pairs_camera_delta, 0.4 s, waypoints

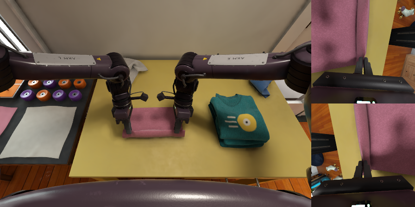R 90 111 631, -10 87 48, 0 -48 88, 4. L -113 113 628, 10 88 47, 0 48 -88, 4. Base. Head 0 56. Camera 1416, 0 -55 -83

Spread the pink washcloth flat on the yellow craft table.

R: position x=+0 y=-5 z=+4 rotation rx=-3.9 ry=+0.4 rz=-0.2 grip=-4 | L: position x=+0 y=-4 z=+5 rotation rx=-3.6 ry=+0.0 rz=+0.0 grip=-4 | base forward=+0 left=+0 turn_left=+0.0
